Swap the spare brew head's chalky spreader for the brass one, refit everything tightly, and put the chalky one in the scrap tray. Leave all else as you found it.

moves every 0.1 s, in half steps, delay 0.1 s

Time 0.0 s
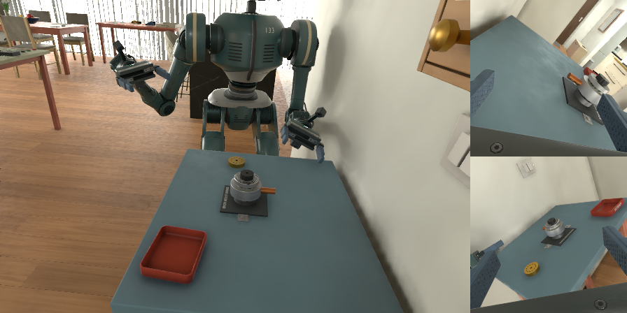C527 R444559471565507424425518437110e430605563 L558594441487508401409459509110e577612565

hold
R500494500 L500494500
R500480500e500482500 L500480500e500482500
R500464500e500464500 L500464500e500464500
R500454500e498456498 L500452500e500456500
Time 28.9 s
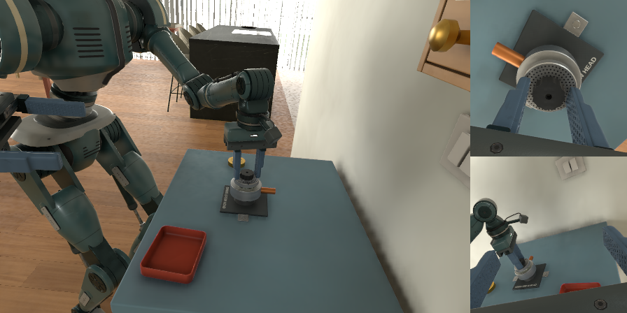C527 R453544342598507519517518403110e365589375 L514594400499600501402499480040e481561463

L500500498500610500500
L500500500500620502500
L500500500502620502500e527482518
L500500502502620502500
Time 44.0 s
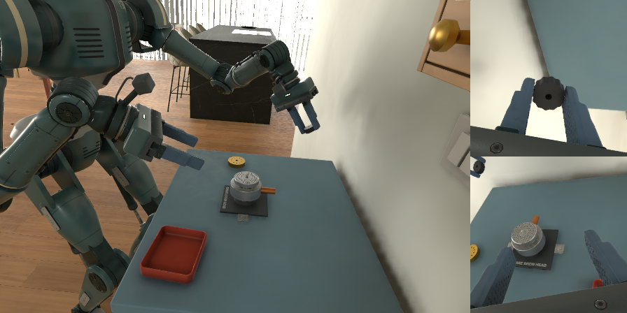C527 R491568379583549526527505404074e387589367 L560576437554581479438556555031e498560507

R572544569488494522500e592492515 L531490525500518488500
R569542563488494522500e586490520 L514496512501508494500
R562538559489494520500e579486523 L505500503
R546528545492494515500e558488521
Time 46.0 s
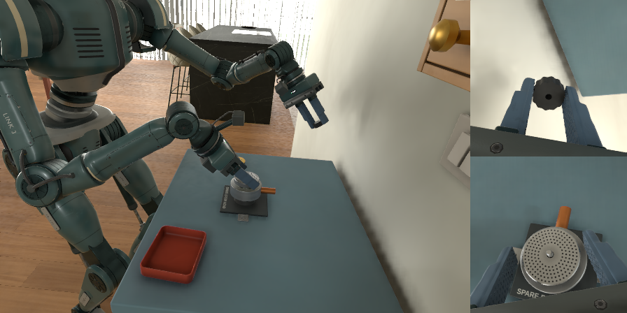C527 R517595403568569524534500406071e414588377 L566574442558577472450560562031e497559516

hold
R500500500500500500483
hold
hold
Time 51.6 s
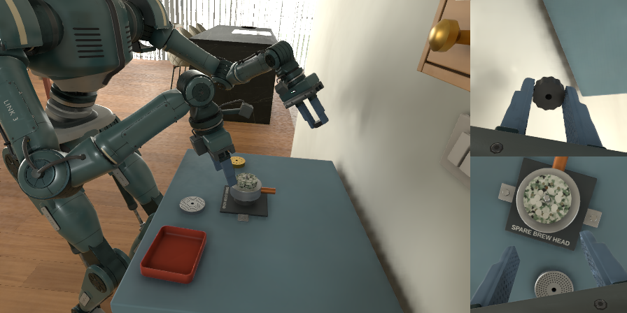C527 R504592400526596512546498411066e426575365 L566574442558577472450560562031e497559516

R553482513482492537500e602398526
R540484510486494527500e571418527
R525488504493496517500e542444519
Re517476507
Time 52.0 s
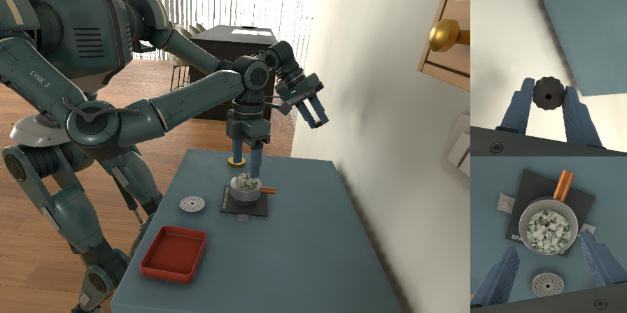C527 R514589403502600501552500414066e448555369 L566574442558577472450560562031e497559516

hold
R500502500
hold
hold
R500510500
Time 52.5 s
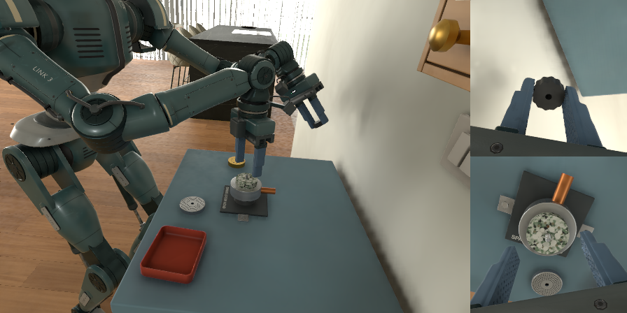C527 R515589403500600501552500414066e450552370 L566574442558577472450560562031e497559516

R502522500e499498496
R502530502e499496492
R502532502e499500496
R500530502
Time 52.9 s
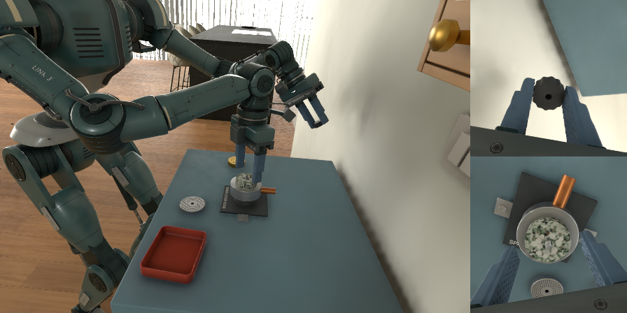C527 R515594403500600500552500414066e450551369 L566574442558577472450560562031e497559516

R500524502
R500514500
hold
hold
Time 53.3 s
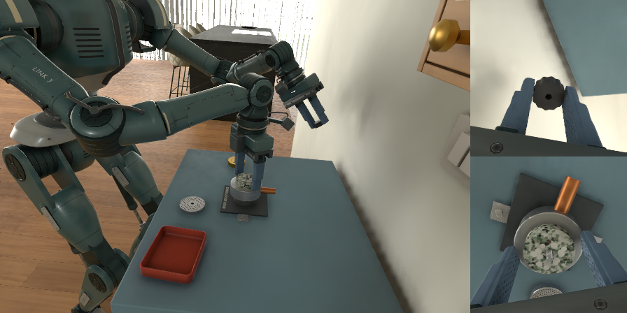C527 R515598404500600501552501414066e449553369 L566574442558577472450560562031e497559516

R500498500498500500460
R500498500498500500460
R500500502500500500460
R500500500500500500460
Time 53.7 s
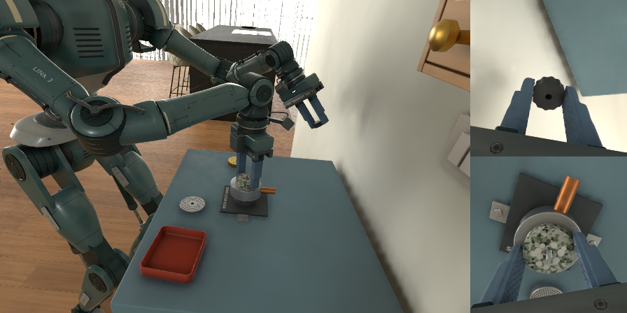C527 R515598403500600500552500414051e449553370 L566574442558577472450560562031e497559516

R500500500500500500490
R500500500500500500490
R500500500500500500490
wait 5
R500496500
R500494500
R500492500
R500488500
R500486500
R500482502
R500478502
R500474502
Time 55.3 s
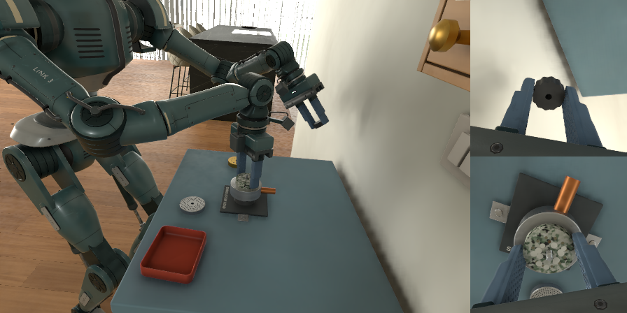C527 R515598403500600500552500414051e449553369 L566574442558577472450560563031e497559516

R498498500
hold
hold
hold
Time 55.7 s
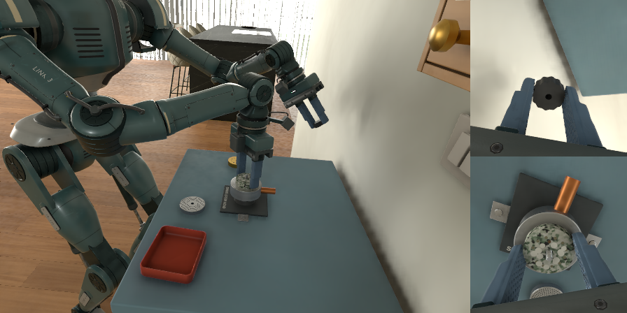C527 R515598403500600500552500414051e449552369 L566574442558577472450560562031e497559516

hold
hold
R500496500500514500500
R500492500500550498500
R500486502500582498500
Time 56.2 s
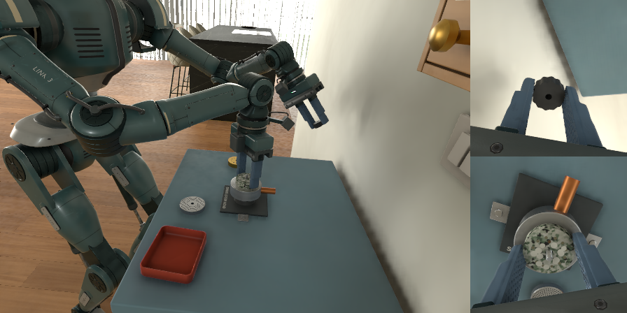C527 R515598403500600500549500413051e449553370 L566574442558577472450560562031e497559516

R498484502500592498500
R498482502500594498500
R498482502502594498500
R499482504502596498500
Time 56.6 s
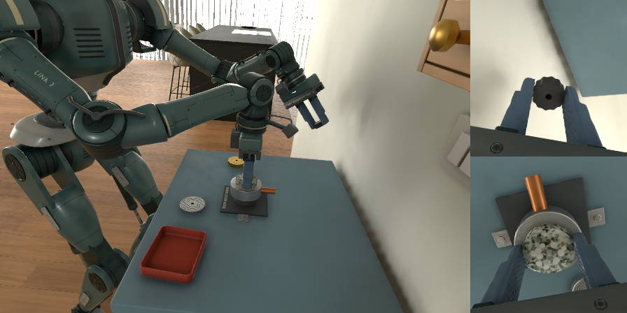C527 R515597403500600500487500401051e449555371 L566574441558577472450560563031e497559516

R499482504500594498500
R499482504500594498500
R499482506502594498500
R499482506502594498500
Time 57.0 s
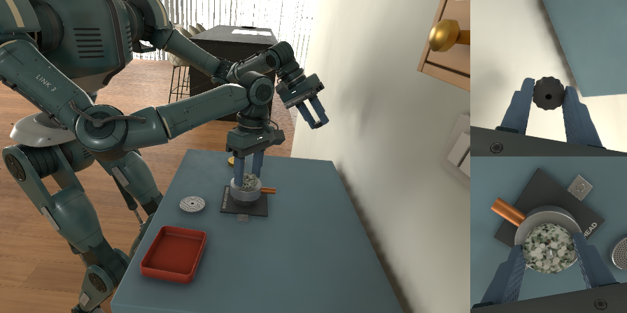C527 R515597403500600500426499433051e448558374 L566574441558577472450560563031e497559516

R499482506500594498500
R499482506500580498500
R499484508502544498500
hold
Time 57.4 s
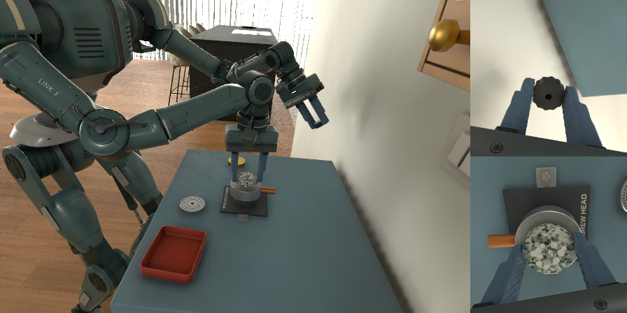C527 R515596403499600499400499492051e448560378 L566574441558577472450560563031e497559516

hold
R501484508502496498500
R501482508502468500500
R501482508502428500500
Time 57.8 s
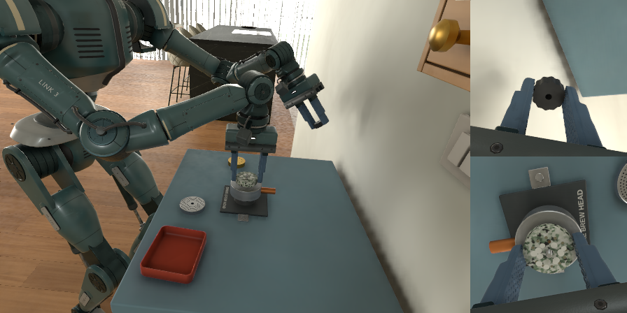C527 R515596403499600500400499498051e448561378 L566574441558577472450560563031e497559516

R501480506502406500500
R501480506502402500500
R501480506500400500500
R501482506500400500500
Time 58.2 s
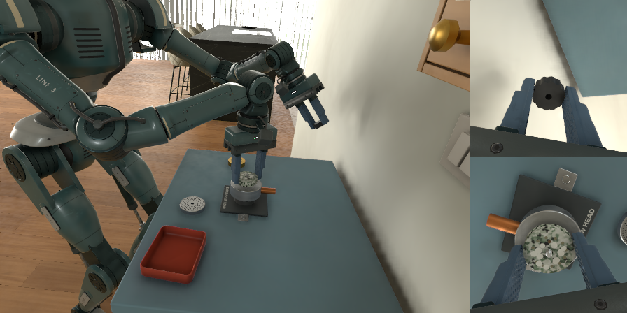C527 R515596403500600500418499443051e448557374 L566574441558577472450560563031e497559516

R501482506502400502500
R501482506502402502500
R501482504500400502500
R501482504500400502500
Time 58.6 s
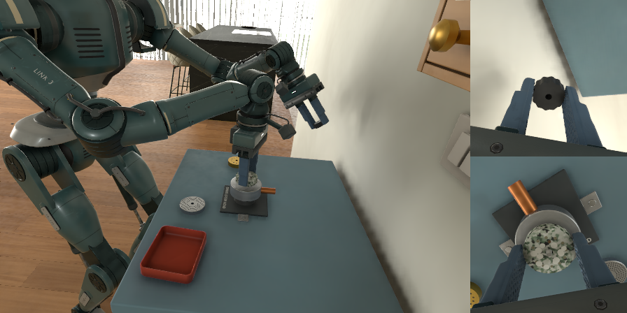C527 R515596403500600500475500403051e449553370 L566574441558577472450560563031e497559516

R500482502500402502500
R500482502500404500500
R500482502500404500500
R500484500500404502500
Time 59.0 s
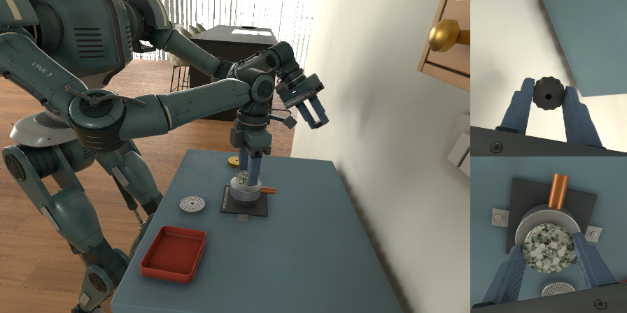C527 R515596404500600500546500411051e450549367 L566574442558577472450560563031e497559516

R500484500500404502500
R502484500500402500500
R502484500500402500500
R502484498498404500500
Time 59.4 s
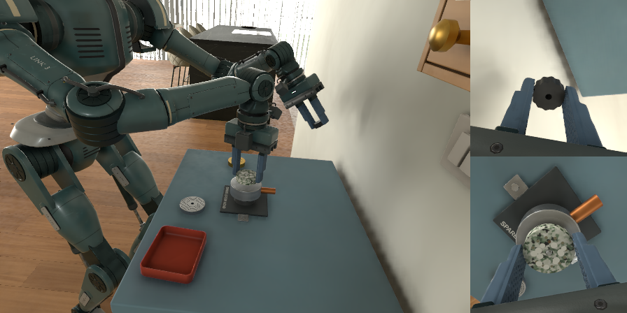C527 R515595404499600501593501463051e450545365 L566574442558577472450560563031e497559516

R504484497498404500500
R504486497498404500500
R504484497500422500500
R504484497500490498500
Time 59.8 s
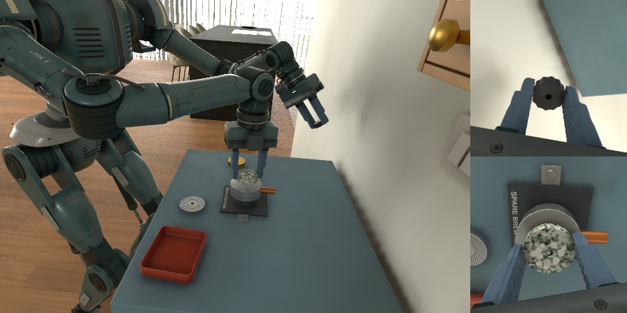C527 R515595404499600500595501532051e451541364 L566574442558577472450560563031e497559516

R506486497499558496500
R504484499499590496500
R504484499499598496500
R504484499499600496500
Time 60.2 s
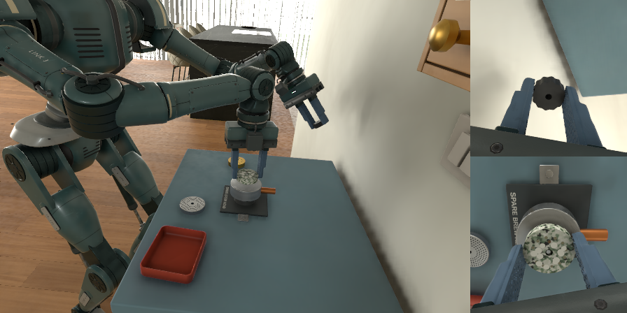C527 R515595404499600501599501511051e451542364 L566574441558577472450560563031e497559516

R504484499499600496500
R502484500499600496500
R502484500499598496500
R502484500499598496500
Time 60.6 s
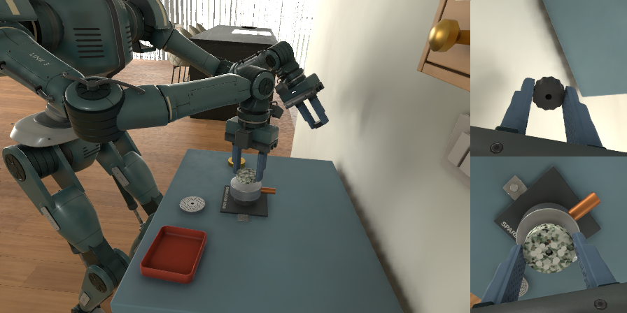C527 R515594404499600501583501444051e451544365 L566574442558577472450560563031e497559516

R500484500500598498500
R500486500500598498500
R500486502500598498500
R500486502500596498500
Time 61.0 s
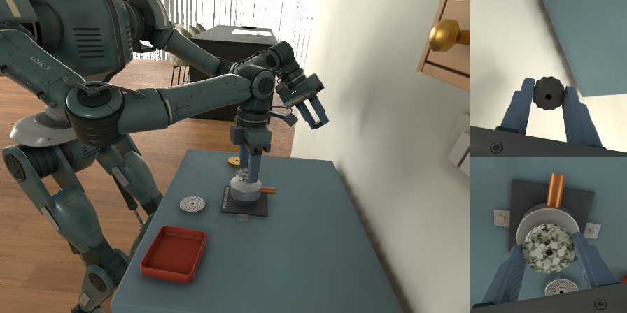C527 R515594403500600500525500403051e450546366 L566574441558577472450560563031e497559516

R498486502500596498500
R498486502501596496500
R499486504501594496500
R499486504502594498500
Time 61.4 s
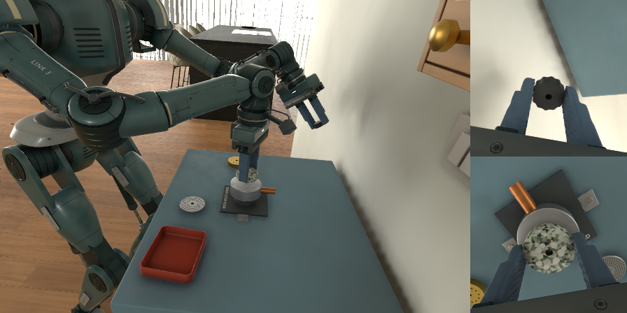C527 R515593403500600500456500410051e450548367 L566574441558577472450560563031e497559516

R499484504502596500500
R499484506500596498500
R499486506500566498500
R501486506502494500500
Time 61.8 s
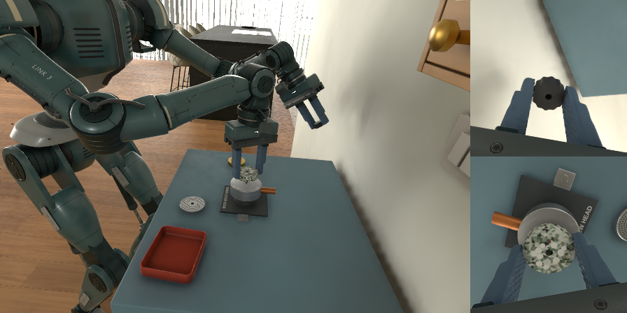C527 R515593403500600500409499459051e450551369 L566574441558577472450560563031e497559516

R501484506502432500500
R501484506500406500500
R501484504500402500500
R501484504500398502500
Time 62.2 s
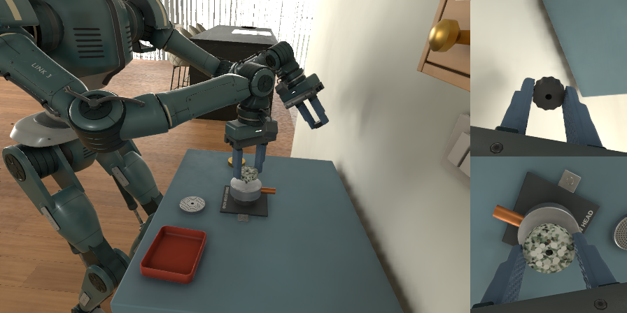C527 R515593403500600499424499435051e450549368 L566574441558577472450560563031e497559516

R501484504500406502500
R501486504502440500500
R500486502502476500500
hold
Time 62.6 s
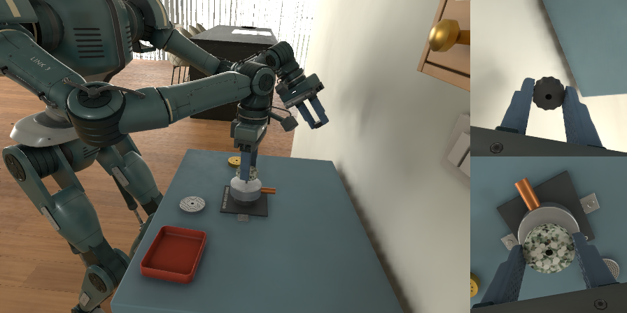C527 R515592403500600500475500403051e451546366 L566574441558577472450560563031e497559516

hold
R500488502500494498500
R500486502500462500500
R500484502500426500500
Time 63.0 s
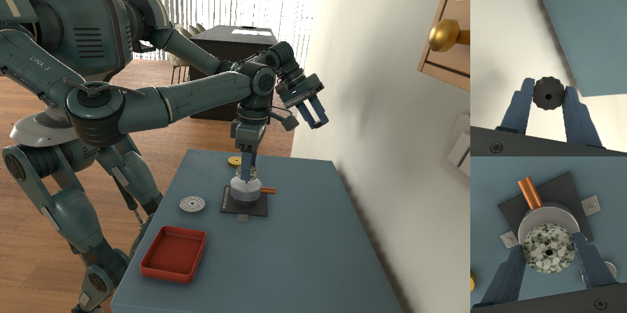C527 R515592403500600500479500402051e451545366 L566574441558577472450560563031e497559516

R500486502500408500500
R496496499498408502500
R497496496499440504500
R498490498500506502500
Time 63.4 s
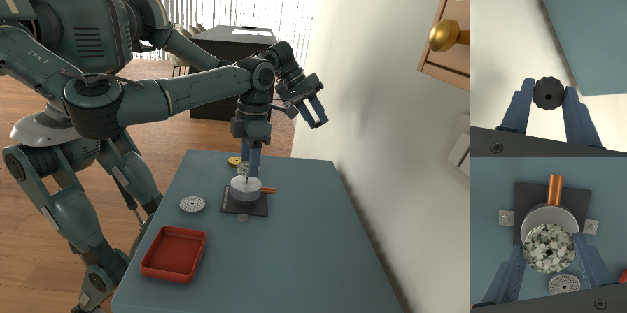C527 R515590404501600500538500408051e451542364 L566574442558577472450560562031e497559516

R498490500500562500500
R498490500500582498500
R498492500500566498500
R500496500500536500500
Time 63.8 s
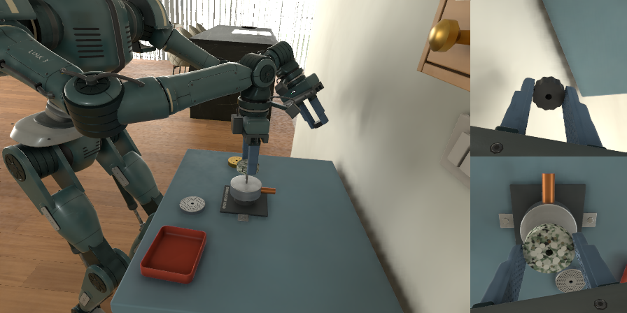C527 R515588403500600500511500401051e451541364 L566574442558577472450560562031e497559516

R500498500
hold
hold
R491498485
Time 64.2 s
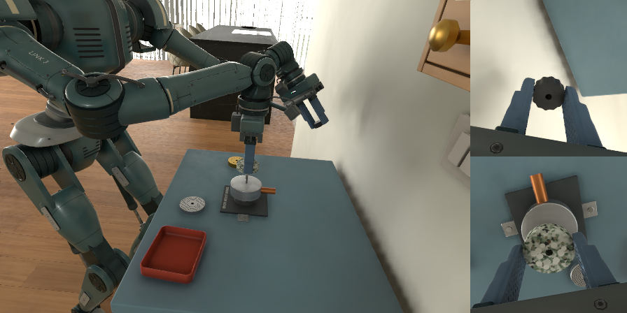C527 R515588404500600500495500400051e451542365 L566574442558577472450560562031e497559516

R481498471
R465498451500502500500
R453498435
R445498424500502500500
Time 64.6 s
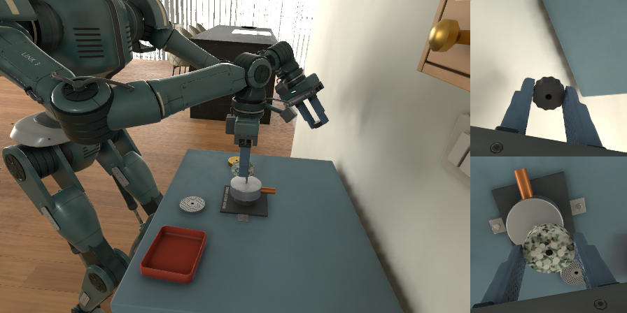C527 R511588398500600500495500400051e448543359 L566574442558577472450560562031e497559516

R442498418500502500500
R441498416500504500500
R442500418e430508445
R439500417500502502500
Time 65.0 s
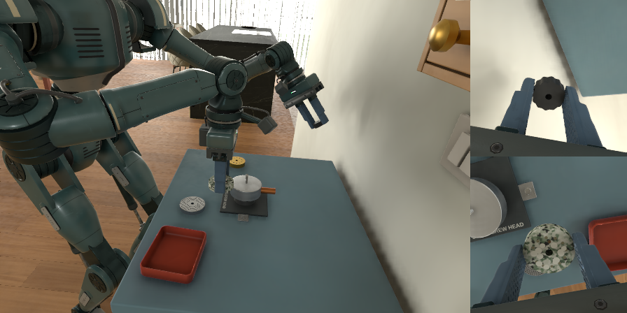C527 R499588381501600500493500400051e434544344 L566574442558577472450560562031e497559516

R442500418500502502500
R444508420
R447520428500502500500
R463536447500502500500
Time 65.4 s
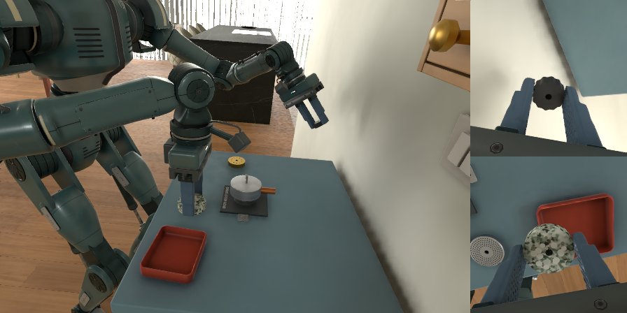C527 R487589363500600500492500400051e418544334 L566574442558577472450560562031e497559516

R479550469
R491548485
R499534494
R500518500
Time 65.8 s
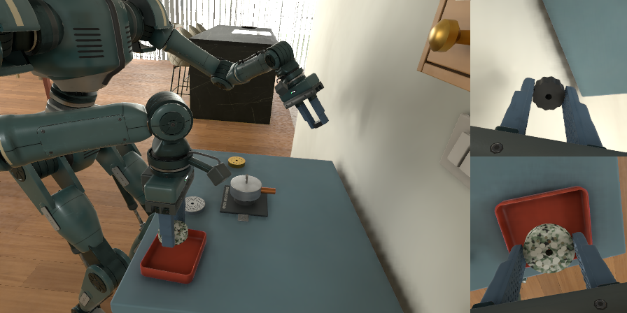C527 R481598355500600500491500400051e410546331 L566574442558577472450560562031e497559516

hold
hold
R500498500
R500500500
R500512502
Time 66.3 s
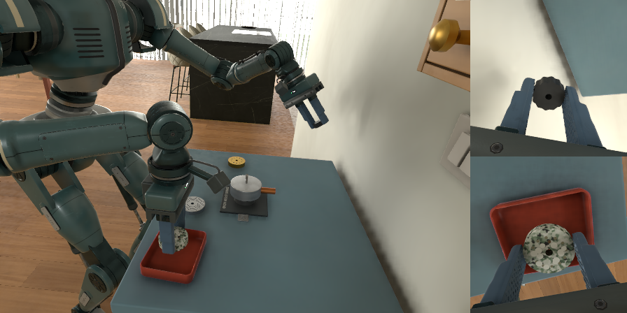C527 R481600355500600500491500400051e409547332 L566574442558577472450560562031e497559516

R503526506
R503534504
R502532502
R500526500
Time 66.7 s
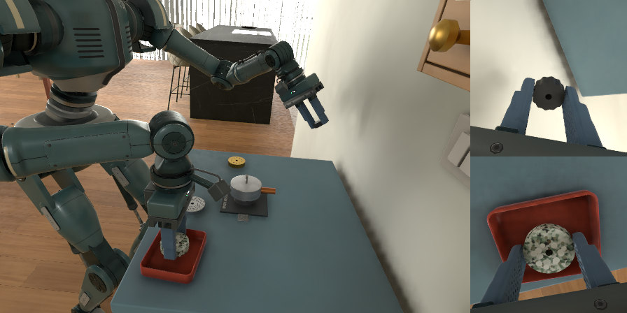C527 R481605355500600500491500400051e410549333 L566574442558577472450560562031e497559516

R498520500500502500510
R500510500500500500508
hold
R500500500500500500500
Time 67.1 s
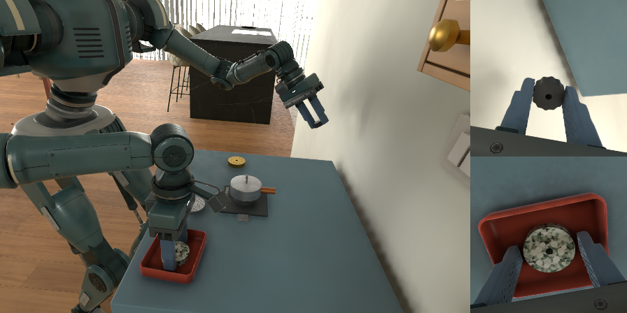C527 R481610356500600500490500400060e410550333 L566574442558577472450560562031e497559516

hold
hold
R498482500
R498460502500500500508
R504438512500498498500
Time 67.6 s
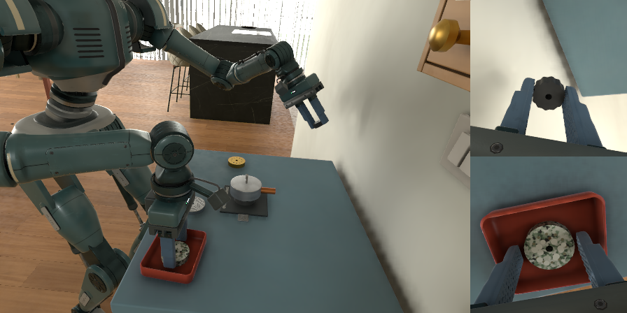C527 R481607356500600500490500400059e410550333 L566574442558577472450560562031e497559516

R509432527501494494500
R522448557506486485500
R531474586507478479500
R536492606508474476500
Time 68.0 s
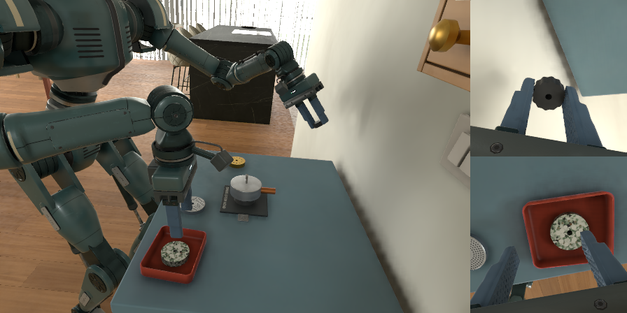C527 R484595364508600503498503400067e411547332 L566574442558577472450560562031e497559516

R538498609508474474500
R538500609508474474500
R537500611508472472500
R537500611510474472500
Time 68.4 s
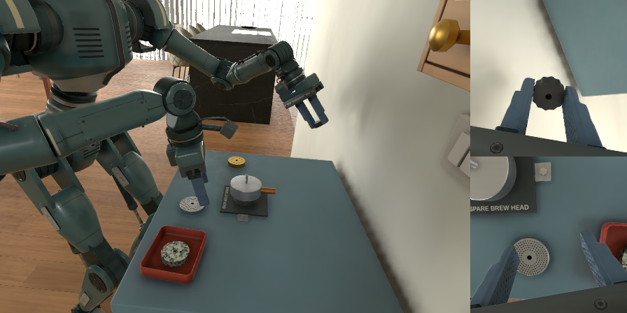C527 R492594388525596512518507402067e417551337 L566574442558577472450560562031e497559516

R537498611510474474500
R537498611508472474500
R537498611508472472500
R535498610510474472500
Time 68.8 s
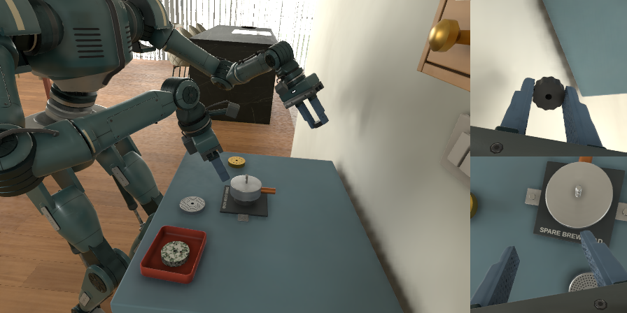C527 R500594412540588525539508408067e425557345 L566574442558577472450560562031e497559516

R533498610510474474500
R535498612508474474500
R535498610508474472500
R529504601508476474500
